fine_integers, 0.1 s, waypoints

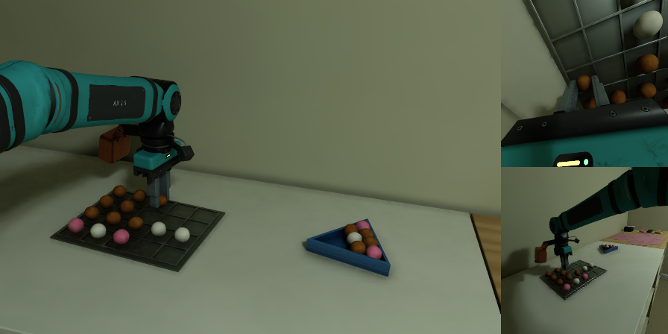R 861 244 26, 0 0 -100, -99 -15 0, 26. Camera 166 -444 558, 76 50 -42, 56 -83 5
86136,24357,2551,23827,-20408,25,2609

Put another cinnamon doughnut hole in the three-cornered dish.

86288,24048,4169,23836,-20482,30,2508
